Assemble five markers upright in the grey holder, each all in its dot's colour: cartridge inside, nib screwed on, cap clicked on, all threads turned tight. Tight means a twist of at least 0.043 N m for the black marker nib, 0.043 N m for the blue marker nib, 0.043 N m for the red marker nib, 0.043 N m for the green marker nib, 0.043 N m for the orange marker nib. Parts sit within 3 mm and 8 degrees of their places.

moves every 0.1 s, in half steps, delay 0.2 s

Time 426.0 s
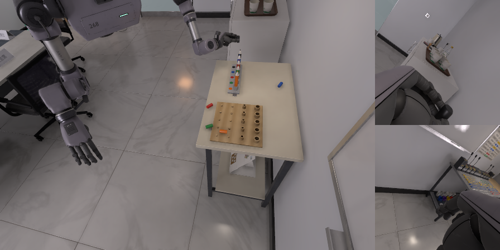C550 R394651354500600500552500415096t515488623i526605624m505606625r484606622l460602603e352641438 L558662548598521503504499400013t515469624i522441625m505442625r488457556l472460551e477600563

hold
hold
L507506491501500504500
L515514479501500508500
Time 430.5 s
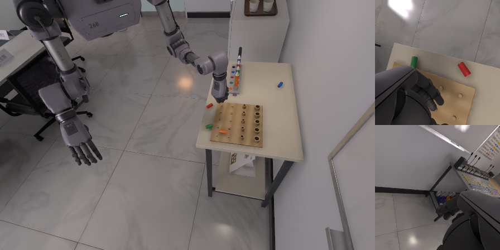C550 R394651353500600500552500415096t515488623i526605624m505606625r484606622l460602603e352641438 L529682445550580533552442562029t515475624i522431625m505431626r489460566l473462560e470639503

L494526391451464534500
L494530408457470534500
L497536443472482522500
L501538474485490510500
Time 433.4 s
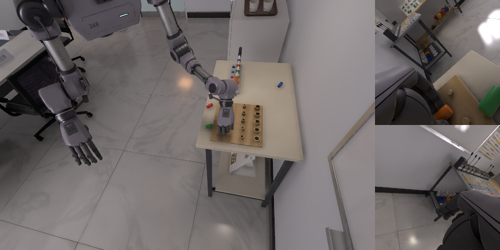C550 R394651353500600500552500415096t515488623i526605624m505606625r484606622l460602603e352641438 L524705407509600498523500597016t515471625i522440626m505440626r489460566l473462560e475639489

L500490500t501483495i500506498m500507497l500500497
L500472500t501485495r500500497
L503458512509508490500t501486496m500508497r500500497l500500498
L507456534522518474500l500500498
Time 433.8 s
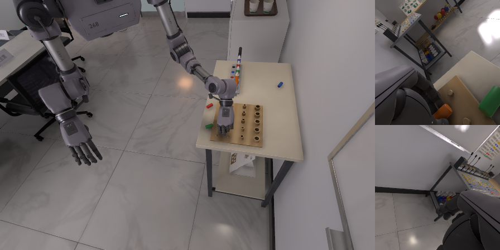C550 R394651354500600500552500415096t515488623i526605624m505606625r484606622l460602603e352641438 L524703407509600498523500597013t515468624i522439625m505440625r489460563l473462557e475639490

L506458554534530461500r500500497l500500498
L507466568544538453500
L509470574552544452500r500499497l500499498
L509472578555546455500
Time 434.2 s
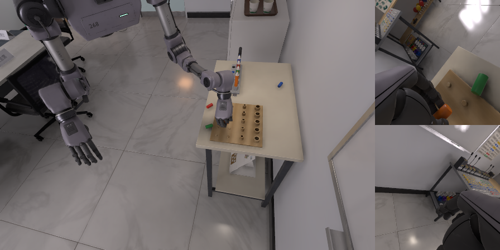C550 R394651354500600500552500415096t515488623i526605624m505606625r484606622l460602603e352641438 L527694418535592514538472588013t515468624i522439625m505441625r489460559l473462555e469641491

L511472577557548458500
L512474579560550461500m500507497r500499498l500499498
L512474579563550464500
L512472581565550468500
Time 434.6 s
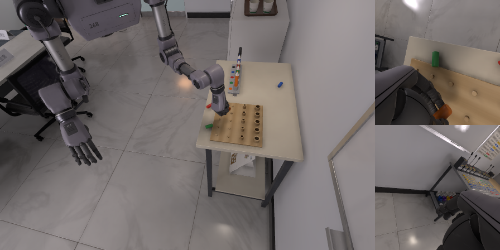C550 R394651354500600500552500415096t515488623i526605624m505606625r484606622l460602603e352641438 L530687434568568528548430553013t515468624i522439625m505441625r488459557l473461553e458641489

L512474581566550472500
L513474583569550473500
L513474583569548478500
L514472585571546479500
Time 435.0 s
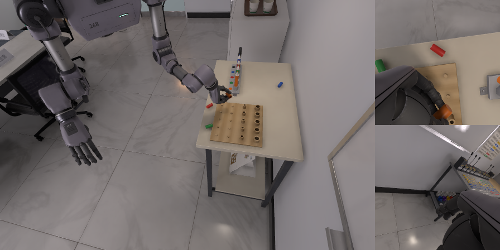C550 R394651354500600500552500415096t515488623i526605624m505606625r484606622l460602603e352641438 L533681449587542525542409505013t515468624i522439625m505441625r488458556l472460552e451641492

L518472583572542481500
L518472583573540484500
L518470585576540485500
L518470585576538485500
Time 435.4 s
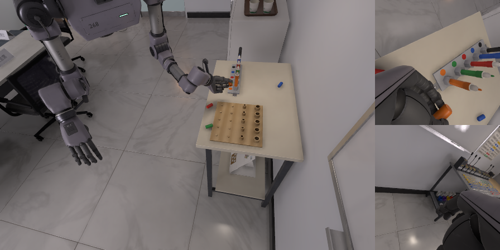C550 R394651353500600500552500415096t515488623i526605624m505606625r484606622l460602603e352641438 L538673468598517507518420443013t515468624i522439625m505441625r488458556l472460552e446639507

L516470586577536487500
L518468585578532487500
L518470579574528486500
L517478571567524489500
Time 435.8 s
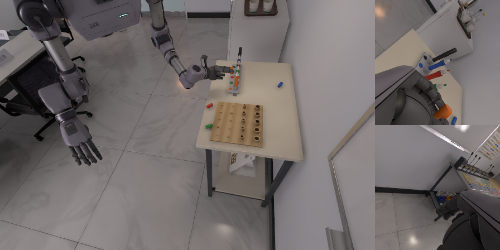C550 R394651354500600500552500415096t515488623i526605624m505606625r484606622l460602603e352641438 L541666485599509488492463408013t515468624i522439625m505441625r488458556l472460552e448634527

L512494553550518491500
L507516529528510494500
L501522508
L500514500
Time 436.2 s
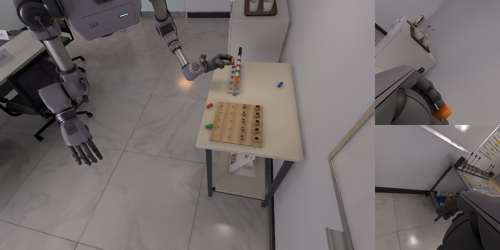C550 R394651354500600500552500415096t515488623i526605624m505606625r484606622l460602603e352641438 L544665496597509477477499403013t515468624i522439625m505441625r488458556l472460552e453627539

L500504500500498500500
Lt500485496r500499500l500499499
hold
L504500494502500499500
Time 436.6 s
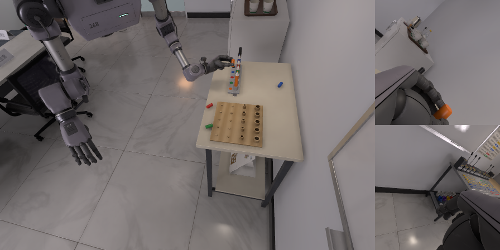C550 R394651354500600500552500415096t515488623i526605624m505606625r484606622l460602603e352641438 L544667496597509478478500403013t515468624i522439625m505441625r488458556l472460551e453628538

L511502485504500500500
L517504478506500500500
L518504476508500499500
L520504475510500498500
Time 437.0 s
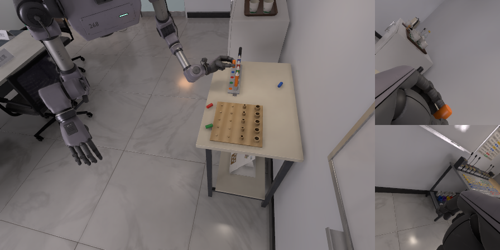C550 R394651354500600500552500415096t515488623i526605624m505606625r484606622l460602603e352641438 L546667494597509478478502403013t514468624i522439625m505440625r488457556l472459551e454629537

L520504475510500498500
L515506479
L507510491
L500512500
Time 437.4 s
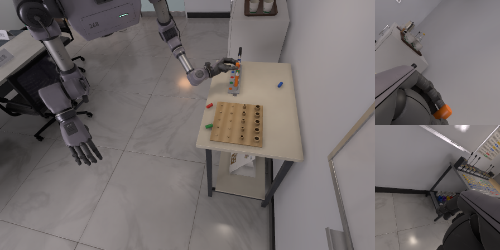C550 R394651353500600500552500415096t515488623i526605624m505606625r484606622l460602603e352641438 L550668488597509479478509403013t514468624i522439625m505440625r488457556l472459551e458632530

L498512501
L500520500
L500534500
L500536500
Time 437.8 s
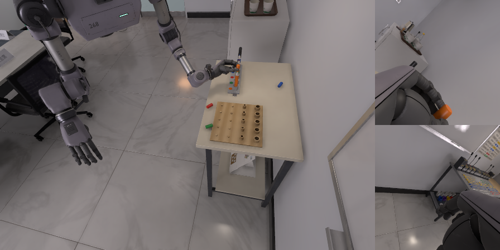C550 R394651354500600500552500415096t515488623i526605624m505606625r484606622l460602603e352641438 L550670488597509479478509403013t514468624i522439625m505440625r488457556l472459551e458633529

L500524500
L500510500
hold
Lt502485495m500507498
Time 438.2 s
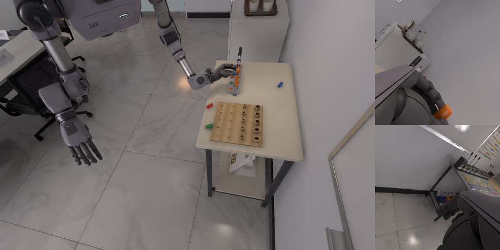C550 R394651353500600500552500415096t515488623i526605624m505606625r484606622l460602603e352641438 L550676488597509479478509403013t514468624i522439625m505440625r488457556l472459551e458635525

hold
L500500500502500499500
hold
hold
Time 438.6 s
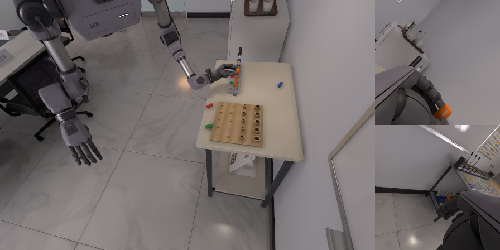C550 R394651354500600500552500415096t515488623i526605624m505606625r484606622l460602603e352641438 L550676488597509479478509403013t515468624i522439625m505440626r488457556l472459551e458635525

L500502500t501493498i500503499m500504498
L500502500500498500500t499500500i500501500m500501500
L500500500500496500500t500501500i500499500m500499500
L499500498500496500500
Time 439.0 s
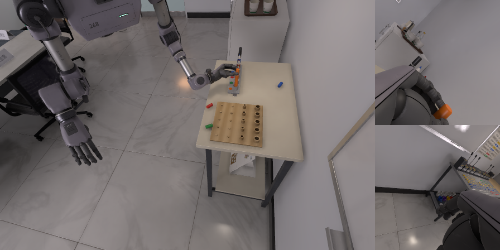C550 R394651354500600500552500415096t515488623i526605624m505606625r484606622l460602603e352641438 L550677488597509479478510403015t515469624i522439625m505440626r488457556l472459551e458635525

L499500498500496500500t500500499i500499500m500498500
L500498500t500501500i500498500
L500480500t500505500i500495500m500495500
L500460500498498501500t500506500i501493500m500492499r500502504l500502504
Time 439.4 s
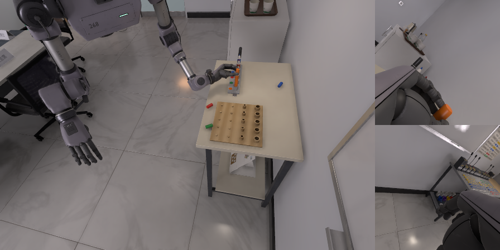C550 R394651353500600500552500415096t515488623i526605624m505606625r484606622l460602603e352641438 L550676488598509482481510402018t515470624i522437625m505438626r488457556l472459551e458635524

L498442494490498502500t500504500m500493499r500503506l500501504
L495438483479498502500i500498500m500496499r500502507l500501504
L491450465458494503500m500499500r500501506l500501505
L484472448438490505500r500500504
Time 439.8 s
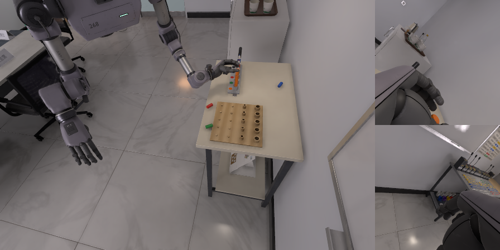C550 R394651354500600500552500415096t515488623i526605624m505606625r484606622l460602603e352641438 L549666487598509482482502402030t515475624i522431625m505431625r489460561l472461554e457633528

L480492437423486506500m500501500r500500503l500501504
L478506433419482508500l500501502
L478516433422478509500
L479520435422474509500
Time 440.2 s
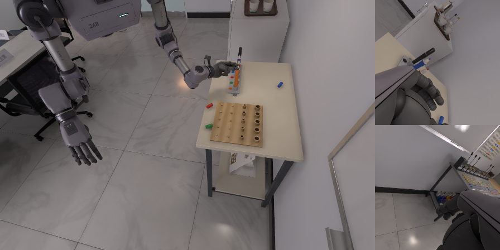C550 R394651354500600500552500415096t515488623i526605624m505606625r484606622l460602603e352641438 L546663475599506488492453412029t515475624i522431625m505431625r489460566l473462559e451637519

L477524436425472510500
L476526439427472511500
L474526439425468512500
L472524440426464514500
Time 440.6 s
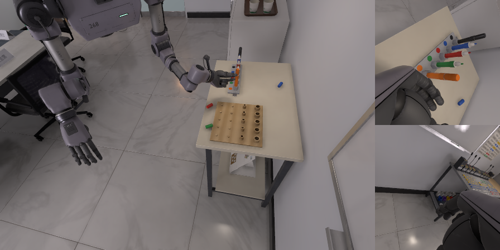C550 R394651354500600500552500415096t515488623i526605624m505606625r484606622l460602603e352641438 L541668462599511504511414450029t515475624i522431625m505431625r489460566l473463559e447640505

L471522443429462515500
L470522445430462519500
L469522448433460520500
L469522448434458524500
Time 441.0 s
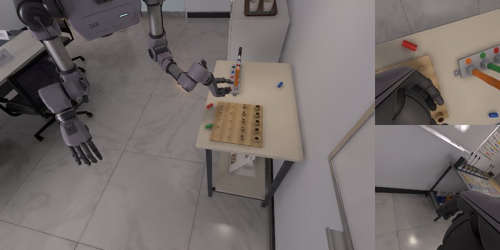C550 R394651353500600500552500415096t515488623i526605624m505606625r484606622l460602603e352641438 L534673451594528521528404506029t515475624i522431625m505431625r489460566l473463559e445641496

L467520448437458527500
L467520453438456528500
L465520456439454530500
L464522458440454534500
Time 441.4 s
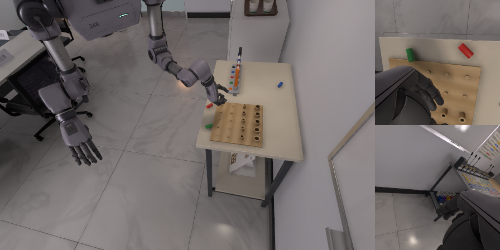C550 R394651353500600500552500415096t515488623i526605624m505606625r484606622l460602603e352641438 L527679440578556528533425557029t515475624i522431625m505431625r489460566l473463559e445641494

L463522461444456537500
L464522463445456541500
L462524463445456545500
L463524465447456546500
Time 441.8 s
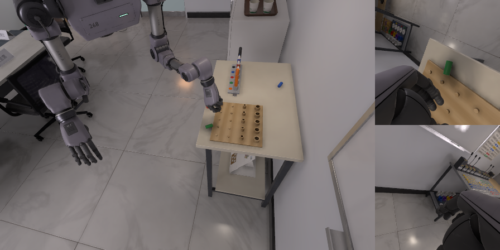C550 R394651353500600500552500415096t515488623i526605624m505606625r484606622l460602603e352641438 L519684432554581523525459588029t515475624i522431625m505431625r489460566l473463559e447641498

L462528468451458549500
L463534471455462550500
L476538482469474536500
L488538492484486519500
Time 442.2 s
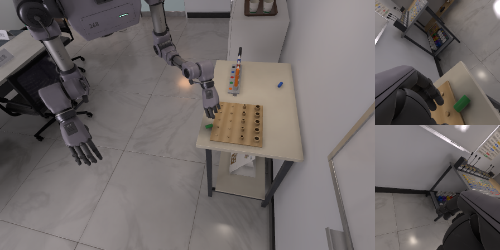C550 R394651354500600500552500415096t515488623i526605624m505606625r484606622l460602603e352641438 L508690422514599497499503600029t515475624i522431625m505431625r489460566l473463559e452640509

L495526498
hold
L501502502
hold
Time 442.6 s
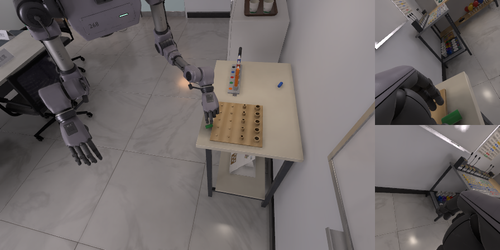C550 R394651353500600500552500415096t515488623i526605624m505606625r484606622l460602603e352641438 L506696421506599491492510599029t515475624i522431625m505431625r489460566l473463559e453639511

hold
hold
L501512491497498499500
L502524482497496499500
L500532483499496498500
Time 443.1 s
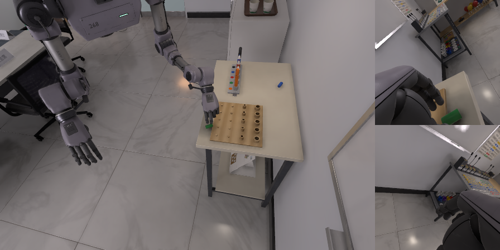C550 R394651354500600500552500415096t515488623i526605624m505606625r484606622l460602603e352641438 L506697420506599490492510599029t515475624i522431625m505431625r489460566l473463559e452639510

L500536489
L501536497
L502530499
L502516499
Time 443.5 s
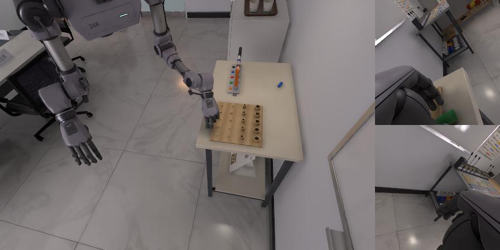C550 R394651354500600500552500415096t515488623i526605624m505606625r484606622l460602603e352641438 L507704418507599490490510599029t515475624i522431625m505431625r489460566l473463559e452640506

L500506500
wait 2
Lt500496500i500502500m500503500
Lt500495500i500503500m500505500
Lt500495500i500503500m500505500
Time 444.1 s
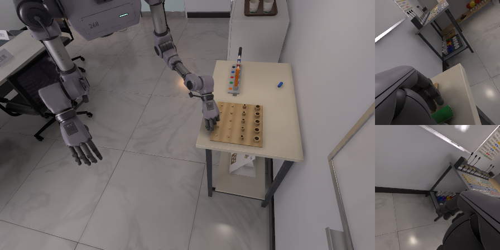C550 R394651354500600500552500415096t515488623i526605624m505606625r484606622l460602603e352641438 L507706418507599490490510599028t515475624i522432625m505432625r489460566l473463559e452640505

Lt500495500i500504500m500505500
Lt500496500m500505500
Lt500496500i500504500m500505500
Lt500498500i500504500m500503500
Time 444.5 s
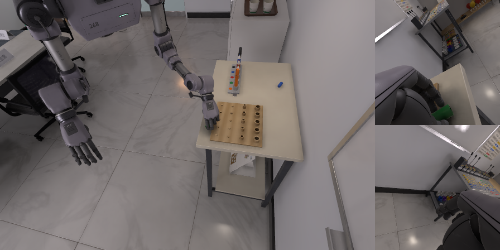C550 R394651353500600500552500415096t515488623i526605624m505606625r484606622l460602603e352641438 L507706418508599490490511599017t515469624i522436625m505438625r489460566l473463559e452640505

Lt500501500m500500499
Lt501496499i500500499m500502499
Lt501489497i500502499m500505498r500500498l500500498
Lt502484495i500504499m500507498r500500497
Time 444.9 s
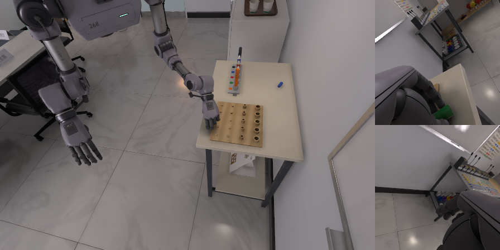C550 R394651353500600500552500415096t515488623i526605624m505606625r484606622l460602603e352641438 L507706418507599490490510599016t515469625i522438625m505439625r489460566l473463559e452640505

Lt501484495i500506498m500507497l500500497
L500490500t501486496m500508497r500500497
L500472500i499507498r500500497l500500498
L505446507503498497500l500500498
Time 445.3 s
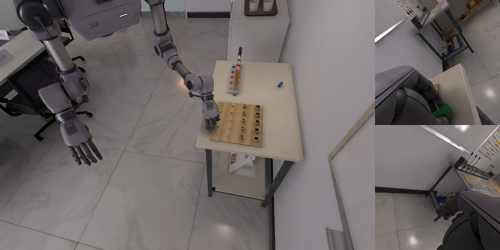C550 R394651354500600500552500415096t515488623i526605624m505606625r484606622l460602603e352641438 L507705418507599490490510599013t515466624i522437625m505439625r489460563l473463557e452640506

L512426519508492493500r500500497l500500498
L522418541514482486500
L534422564524474478500r500499497l500499498
L545434581530466471500
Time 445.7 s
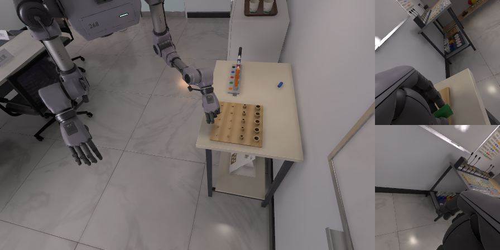C550 R394651353500600500552500415096t515488623i526605624m505606625r484606622l460602603e352641438 L509692422513599496484506599013t515467624i522438625m505440625r489460559l473463554e449639509

L552448589534462467500
L554458595536460466500r500499498l500499498
L555462597537460464500
L558466598537460464500
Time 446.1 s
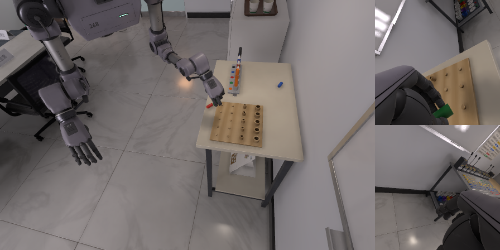C550 R394651354500600500552500415096t515488623i526605624m505606625r484606622l460602603e352641438 L520679441531592524459491591013t515467624i522438625m505440625r488459557l473461553e444638512

L559468597537458464500
L561466596539458463500r500499500l500499499
L559466597539460463500
L563468600539460463500
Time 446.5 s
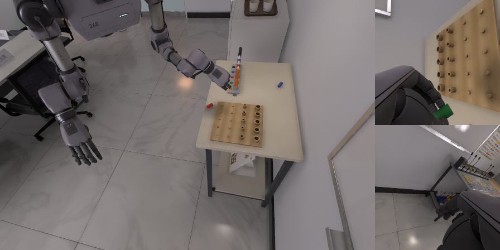C550 R394651354500600500552500415096t515488623i526605624m505606625r484606622l460602603e352641438 L532671463540572556432483571013t515467624i522438625m505440625r488458556l472461551e449638516

L562470598537460464500
L562470598537460464500
L561472596537460464500
L554486584531464471500
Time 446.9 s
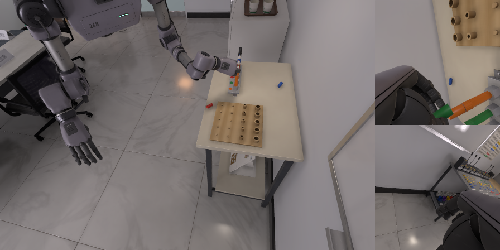C550 R394651353500600500552500415096t515488623i526605624m505606625r484606622l460602603e352641438 L545664484535544583411489544013t515467624i522438625m505440625r488457556l472460550e462636522

L545506566525472477500
L530526544518482485500
L512538521510492492500
L503534507
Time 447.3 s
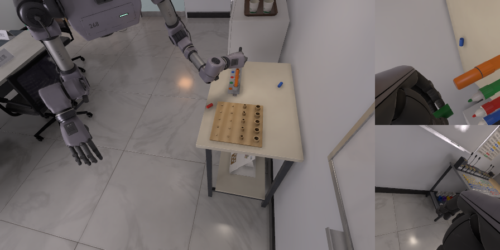C550 R394651354500600500552500415096t515488623i526605624m505606625r484606622l460602603e352641438 L553662498524524594403498525013t515467624i522438625m505440625r488457556l472460550e472634523

L501518502
hold
hold
hold
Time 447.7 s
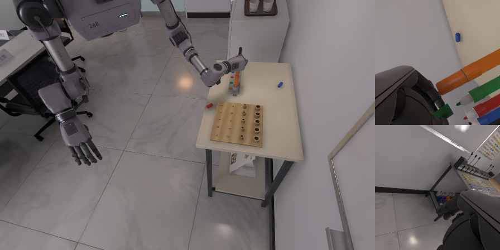C550 R394651354500600500552500415096t515488623i526605624m505606625r484606622l460602603e352641438 L554667500522521595403500523013t515467624i522438625m505440625r488457556l472460550e472635521

L499502498502500506500
L501504497503500512500
L502504495503500514500
L501504497503500512500
L499506498503500507500
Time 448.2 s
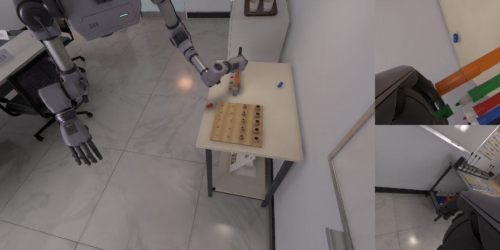C550 R394651354500600500552500415096t515488623i526605624m505606625r484606622l460602603e352641438 L554668500521521595403496523013t515467624i522438625m505440625r488457556l472460550e473635520

L500510500t500487496m500507497
L500514500
L500516500
L500528500
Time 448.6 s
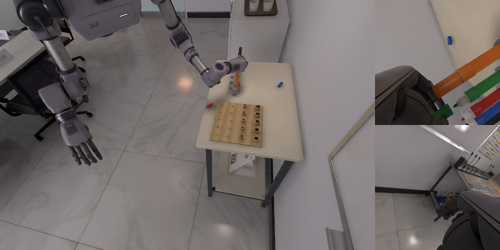C550 R394651354500600500552500415096t515488623i526605624m505606625r484606622l460602603e352641438 L554669499520520596403490523013t515467624i522438625m505440625r488457556l472460550e473635519

L500536500
L500530500
L500516500
L500508500
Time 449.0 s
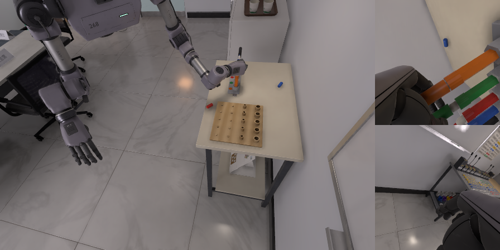C550 R394651354500600500552500415096t515488623i526605624m505606625r484606622l460602603e352641438 L554675499520520596403490522013t514467624i522438625m505439625r488457556l472460550e472636516

L500502500
hold
hold
L500500500500498500500t501490497i500505499m500506498
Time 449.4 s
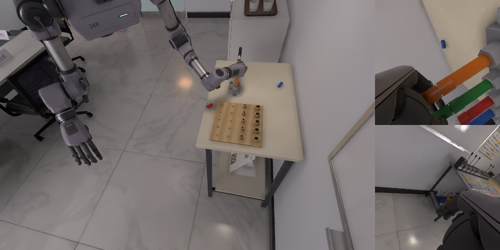C550 R394651354500600500552500415096t515488623i526605624m505606625r484606622l460602603e352641438 L554677499520520596403490523013t514467624i522438625m505439625r488457556l472460550e472636516

L500500500500496500500t500497499i500502499m500502499
Lt500501500i500499500m500499500
L500502500500498500500
R500500500 L500502500500496500500i500499500m500499500
L502496499t500501500i500499500m500499500
